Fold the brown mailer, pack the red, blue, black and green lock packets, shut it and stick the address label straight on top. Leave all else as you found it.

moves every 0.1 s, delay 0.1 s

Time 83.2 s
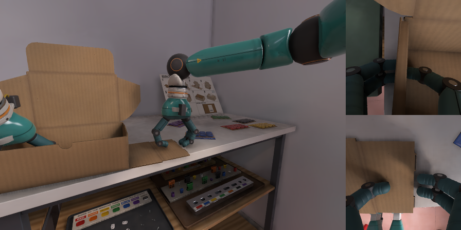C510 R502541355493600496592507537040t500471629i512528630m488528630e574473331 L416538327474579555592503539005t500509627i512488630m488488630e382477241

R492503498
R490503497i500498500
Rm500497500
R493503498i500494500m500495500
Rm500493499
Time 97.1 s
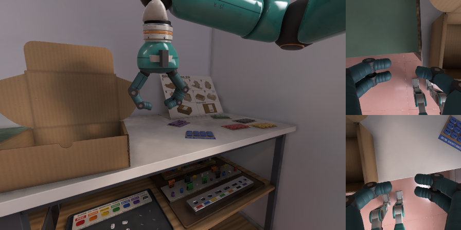C510 R492509339498597523593494536034t500474630i512525630m488525631e567464332 L403510304486597518593507536041t500529633i512471634m488471634e375457228

Lt500537510i500459509m500460509
Lt500529502i500473502m500473502
Lt500516498i500487499m500487499
hold
hold
hold
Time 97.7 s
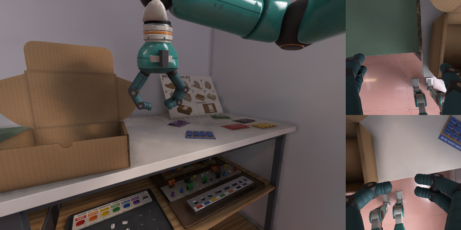C510 R492509339498597523593494536034t500474630i512525630m488525631e567465332 L403510304486597518593507536126t500575646i512426647m488426647e375457228

Rt500495506i500506506m500506506
Rt500481515i500521515m500521515
Rt500463516i500538516m500538516
Rt500463510i500541509m500541509
Rt500471501
Rt500485498m500513498
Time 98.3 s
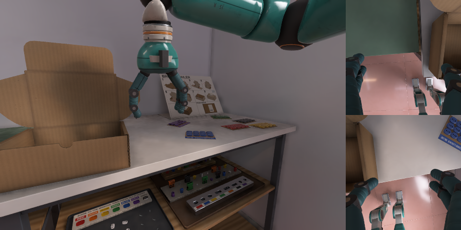C510 R492509339498597523593494536104t500440647i512561648m488561648e567465332 L403510304486597518593507536126t500575645i512426647m488426647e375457228

hold
hold
R514503513t500504500i500496500m500496500 L495500482500496499500e494495483
R529506526t500505500i500495500m500495500 L490500463499492498500e489492466
R538507533499500501500m500495500 L487499451499490498500e488492455
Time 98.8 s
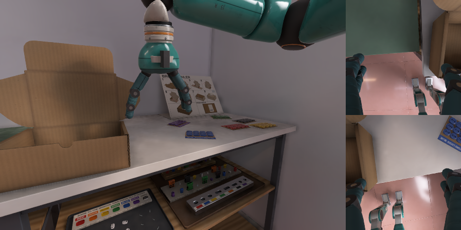C510 R495510341498597523593493536126t500426646i512572647m488573647e570464331 L402510301486597518592506538126t500575645i512426647m488426647e374456225

R541508537499499501500t500503501i500499501m500498501 L486499446498489497500e490492449
R543510539t500510503i500493502m500493502 L485499443498489497500e494488443
R543509539t500502500i500498500m500498500 L485499443498489497500
R543508539499500501500t500506501i500494501m500494501 L485499443498488497500
R542509539499499501500t500511501i500491501m500491501 L485499444498488497500
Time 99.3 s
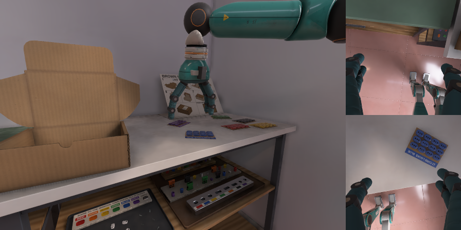C510 R518514362497597522593494537112t500436647i512565648m488565648e590463324 L394509271488598513583503556126t500575645i512426647m488426647e370450196

R543509540t500495499i500503499m500504499 L485499444498489497500
R543509540t500492498i500506498 L485499444498489497500
R543508540500500501500 L485499444498488497500
R543509539500499501500m500503499 L485499444498488497500
R544509540e500501500 L485499443498488497500e539489448
